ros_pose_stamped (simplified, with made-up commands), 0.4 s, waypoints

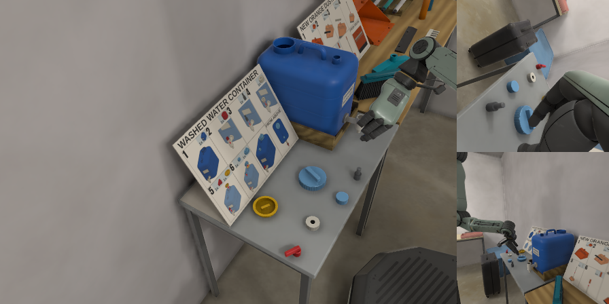R 405 11 143, 44 17 -88, -37 93 -1, 16, tips 19 32 148, 20 81 150, 8 52 90, -13 49 80. Camera -21 787 935, 59 -38 -71, -62 -77 -10
pose: {position: {x: 0.4055, y: 0.0106, z: 0.1435}, orientation: {x: -0.183, y: 0.953, z: 0.042, w: 0.238}}
gripper: {position: 0.0156}
thumb: {thumb_x: 0.0192, thumb_y: 0.0319, thumb_z: 0.1481}
index: {index_x: 0.0202, index_y: 0.0812, index_z: 0.1502}
middle: {middle_x: 0.0083, middle_y: 0.0521, middle_z: 0.0896}
ring: {ring_x: -0.0134, ring_y: 0.0485, ring_z: 0.0798}

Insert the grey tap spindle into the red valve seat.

pose: {position: {x: 0.3712, y: 0.0649, z: 0.0767}, orientation: {x: -0.302, y: 0.928, z: 0.066, w: 0.206}}
gripper: {position: 0.0155}
thumb: {thumb_x: 0.0194, thumb_y: 0.0326, thumb_z: 0.1481}
index: {index_x: 0.0202, index_y: 0.0811, index_z: 0.1502}
middle: {middle_x: 0.0082, middle_y: 0.0522, middle_z: 0.0898}
ring: {ring_x: -0.0134, ring_y: 0.0485, ring_z: 0.0799}
